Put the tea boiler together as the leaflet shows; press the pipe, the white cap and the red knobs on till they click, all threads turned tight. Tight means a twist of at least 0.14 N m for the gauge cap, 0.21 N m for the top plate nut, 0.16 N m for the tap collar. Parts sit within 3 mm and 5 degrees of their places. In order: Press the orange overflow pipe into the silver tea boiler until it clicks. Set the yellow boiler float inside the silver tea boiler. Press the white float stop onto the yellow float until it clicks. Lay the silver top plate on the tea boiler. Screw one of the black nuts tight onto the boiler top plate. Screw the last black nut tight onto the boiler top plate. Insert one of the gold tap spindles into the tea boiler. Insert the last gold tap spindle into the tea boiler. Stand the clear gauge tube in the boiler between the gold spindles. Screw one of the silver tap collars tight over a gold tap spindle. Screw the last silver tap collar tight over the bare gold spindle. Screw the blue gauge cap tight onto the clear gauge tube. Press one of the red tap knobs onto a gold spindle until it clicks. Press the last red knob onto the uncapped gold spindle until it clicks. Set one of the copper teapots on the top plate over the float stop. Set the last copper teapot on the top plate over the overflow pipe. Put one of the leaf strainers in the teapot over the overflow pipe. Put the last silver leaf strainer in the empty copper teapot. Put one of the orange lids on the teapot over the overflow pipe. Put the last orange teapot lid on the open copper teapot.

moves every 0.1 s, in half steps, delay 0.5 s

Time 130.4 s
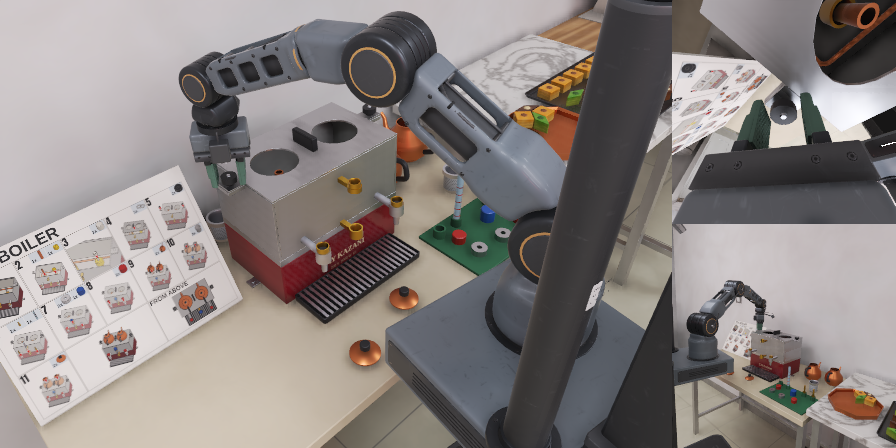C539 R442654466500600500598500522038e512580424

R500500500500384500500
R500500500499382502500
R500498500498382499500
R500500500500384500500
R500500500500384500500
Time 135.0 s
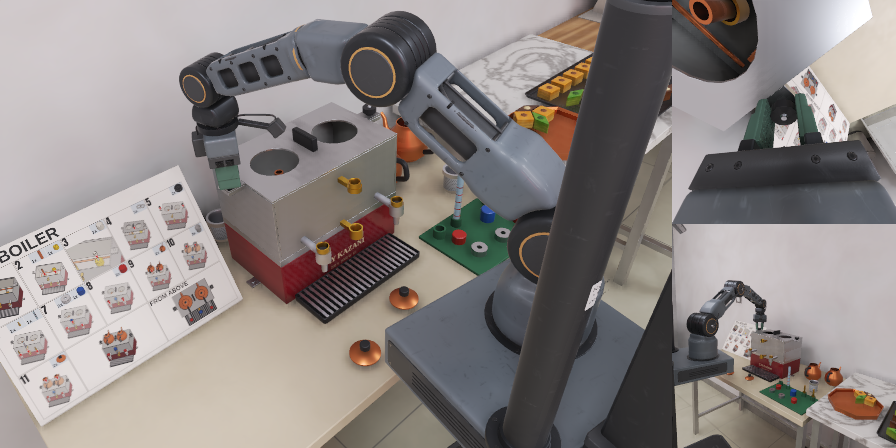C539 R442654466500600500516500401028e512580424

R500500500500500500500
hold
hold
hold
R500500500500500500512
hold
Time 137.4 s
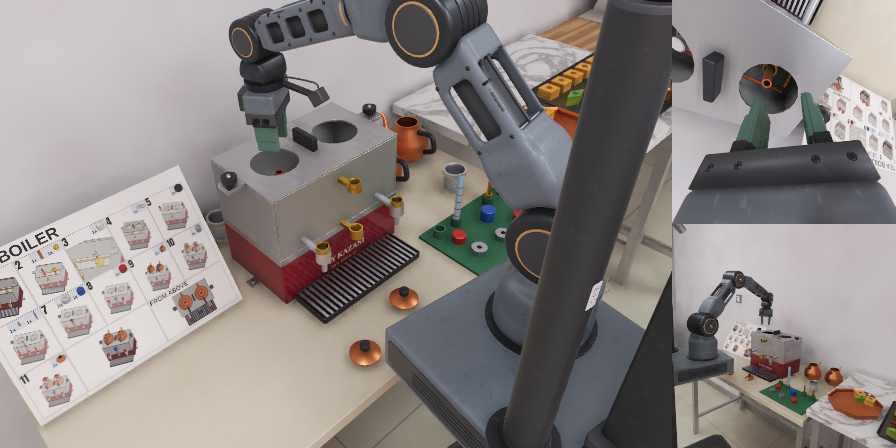C539 R466640478500600499477499403040e528567425

R614514554501526498500
R610524552501524498500
R608534552501524498500
R607542551500524500500
R603550549500522500500
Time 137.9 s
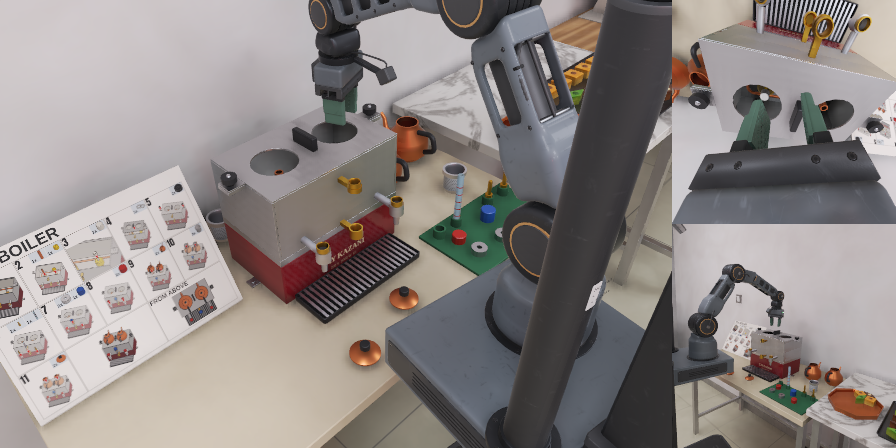C539 R498637492500600500455499411040e543560426

R601556548501522498500
R598562546501520498500
R594568544501520498500
R592574545500520500500
R592574545500520500500
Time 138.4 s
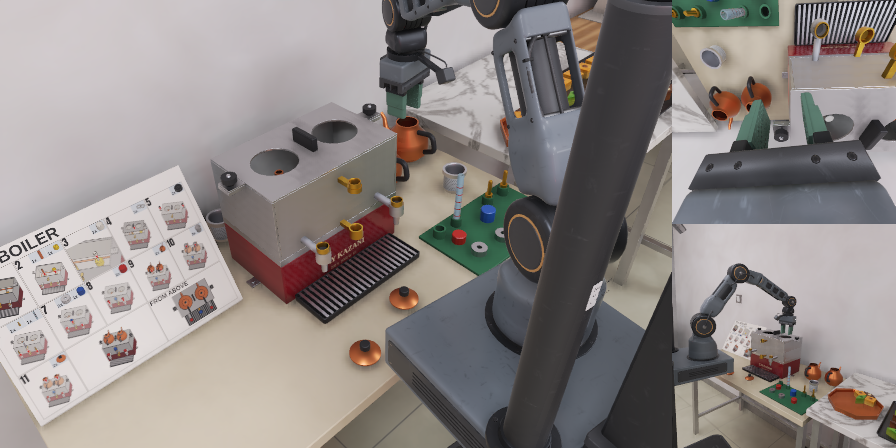C539 R528644507500600499435499424040e553562433

R592574545501520498500
R592574545503520499500
R592574545503520499500
R592574545501520498500
R584574541500520500500
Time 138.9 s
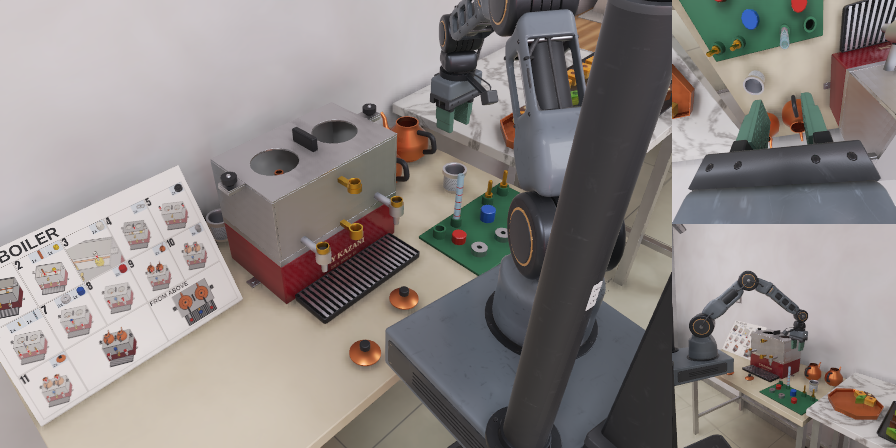C539 R555662520500600499421499439040e562571446

R565576531500514500500
R541570521503508499500
R517554511503504499500
R503534504
R497516501
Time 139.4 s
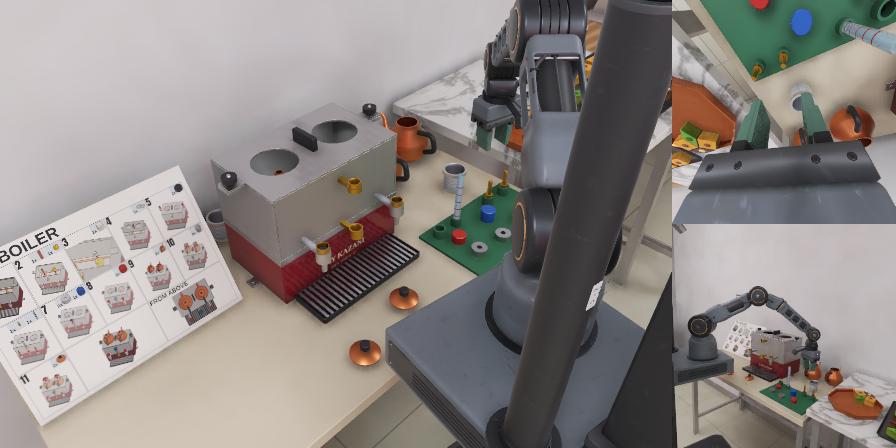C539 R581682532500600500411500455040e574589460

R497506501
hold
hold
hold
R500508500500500500486
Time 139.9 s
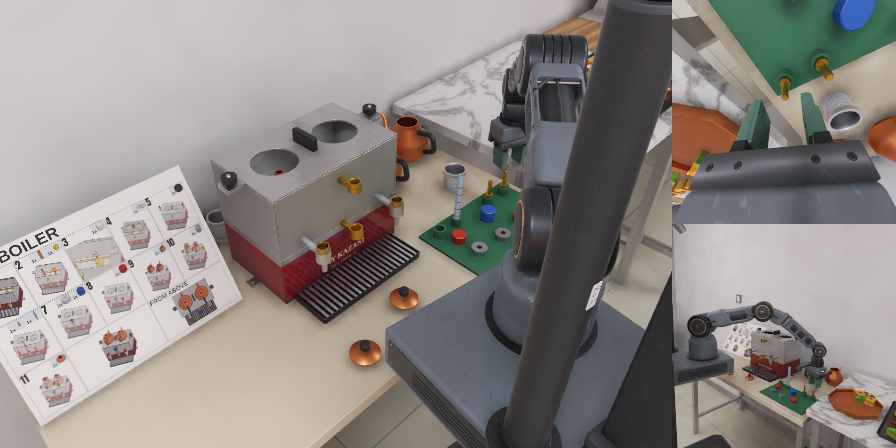C539 R591698537500600500407500463040e579604465

R502520501
R502532501
R500536500
R500532500
R499522502
R500512500
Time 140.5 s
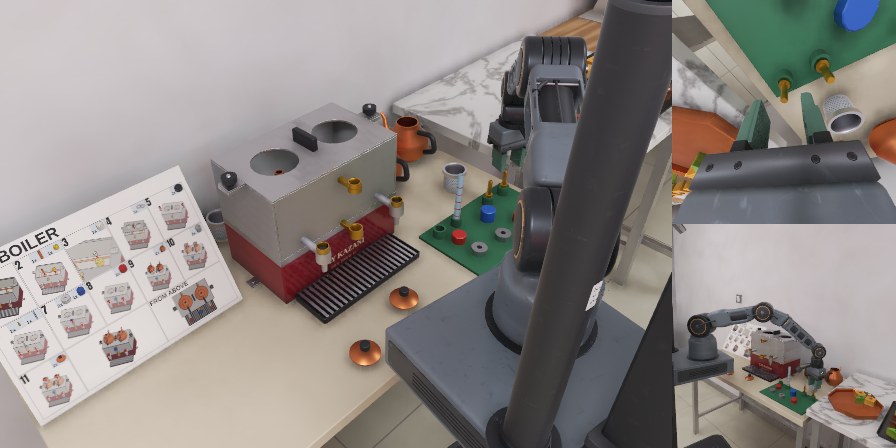C539 R591700537500600500407500462040e579605466

hold
R500500500
hold
R500500500500500500474
hold
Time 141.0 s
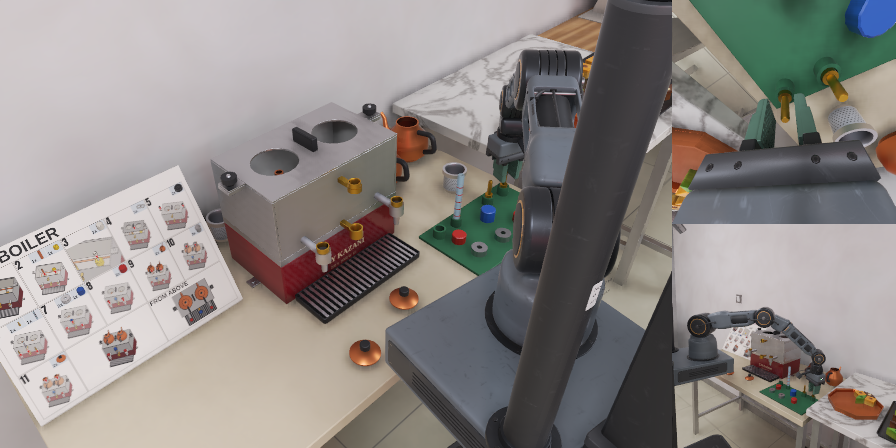C539 R591708537500600500407500462026e580612467

hold
hold
hold
hold
hold
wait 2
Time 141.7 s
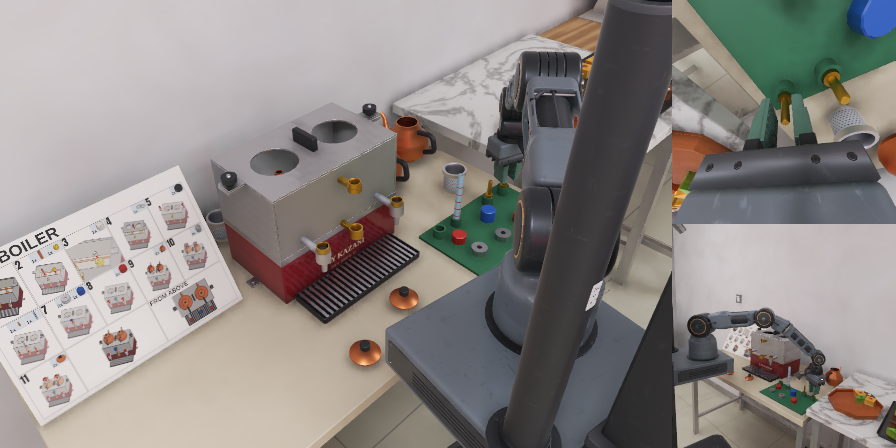C539 R591708537500600500407500462016e580612467

R500496500
R500490500
R500482500
R500472500
R500448500
R496422498500498500500
R487400491500492500500
R476392481498482499500
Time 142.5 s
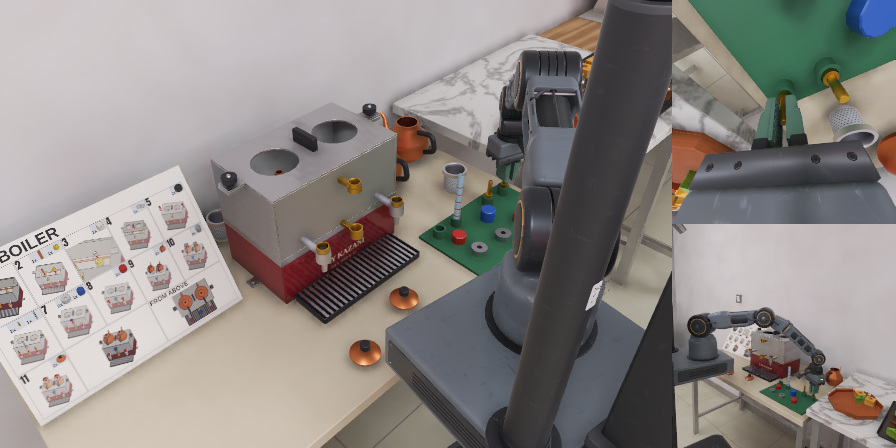C539 R591708537500600500407500462009e580611467

R455400465498464499500
R434418450500448500500
R417442439500436500500
R408462430497428501500
R404476428497424501500
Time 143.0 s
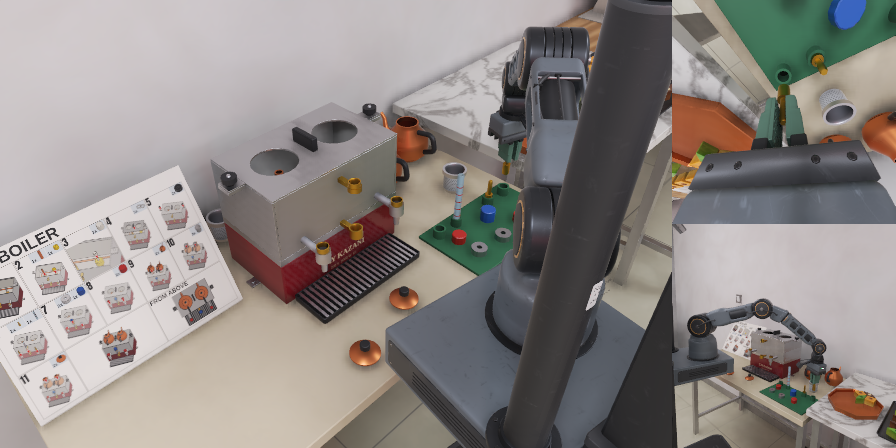C539 R590691537500600501408500460009e579598463

R403480427497424501500
R403482427497424501500
R403482427500424500500
R403482427500422500500
R403480427497422501500
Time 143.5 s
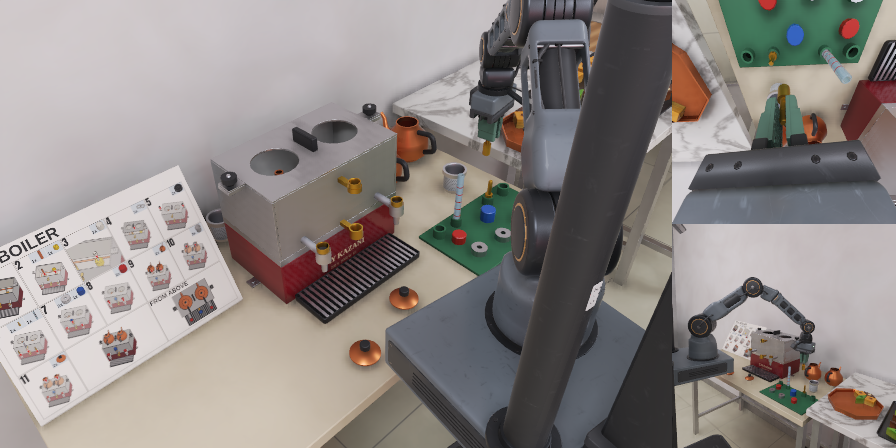C539 R571671523500600501439501420009e569575450

R402482429497424501500
R405486431499426502500
R420500441499436502500
R440518455500452500500
R465528477500474500500
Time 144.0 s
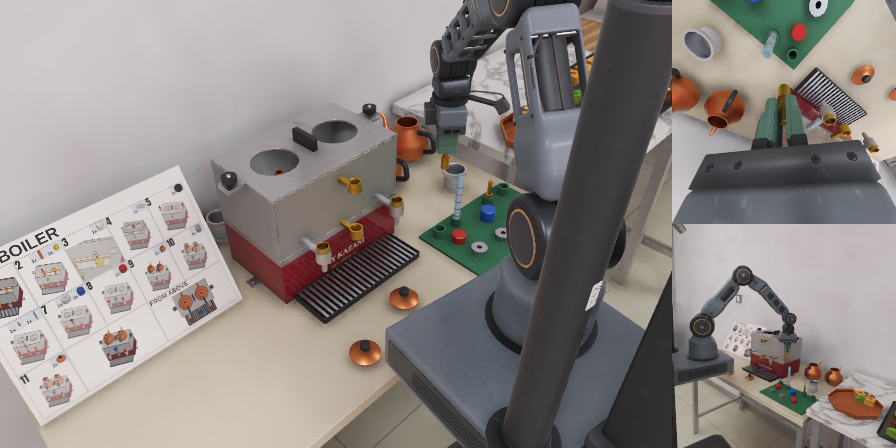C539 R545665502501600501508501400009e558563436

R488528492
R500518500499498502500
R502510501
hold
hold
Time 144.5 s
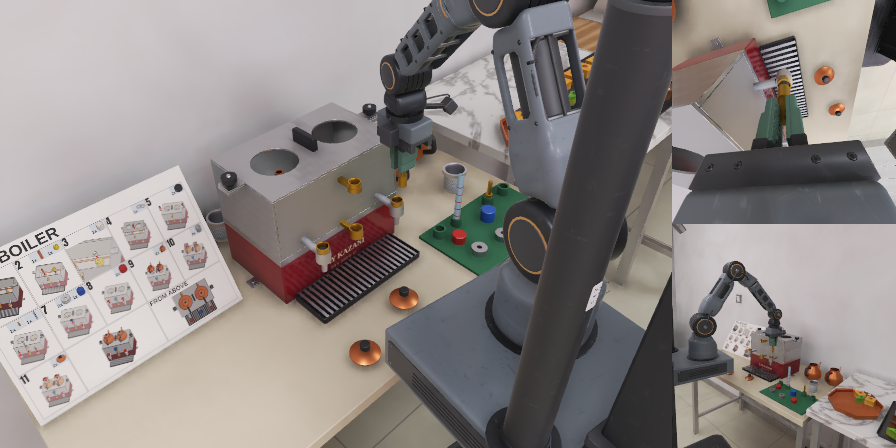C539 R522664485500600501564500423009e550559426

hold
R497502501
R495506502
R497508501
R500510500
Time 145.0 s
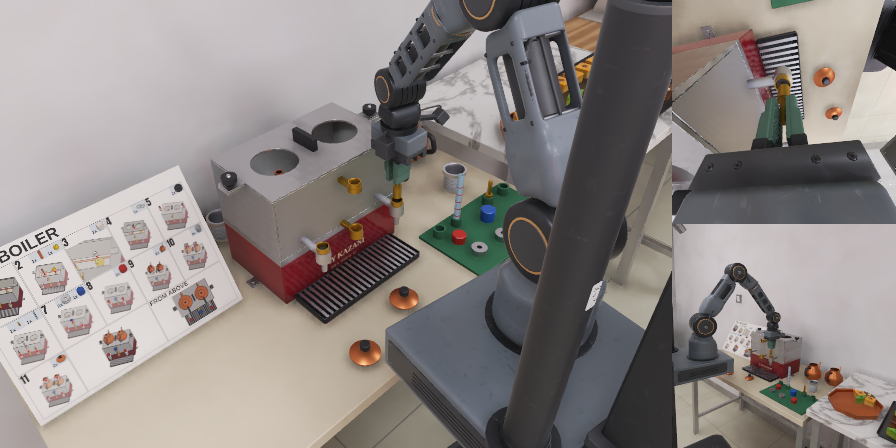C539 R521668484500600500567500426009e548560429

R500518500
R500528500
R500528500
R500522500
R498514499
R498510499
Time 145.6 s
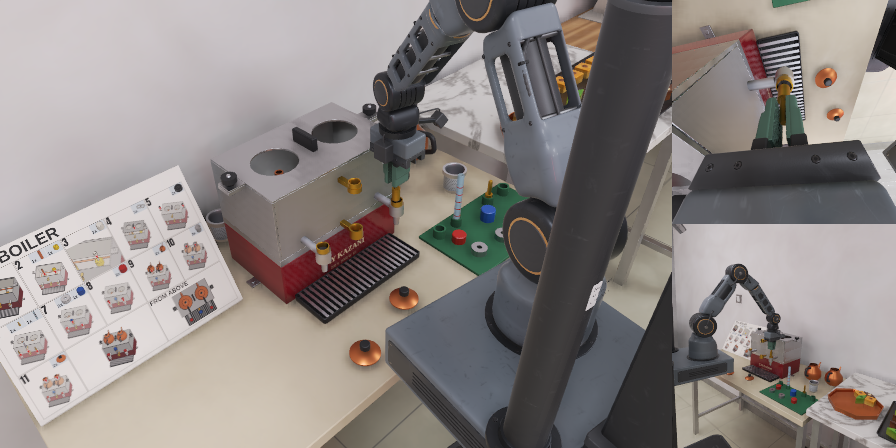C539 R520671484500600500567500426009e548561430

R498506499
hold
hold
R500500500500500500517
hold
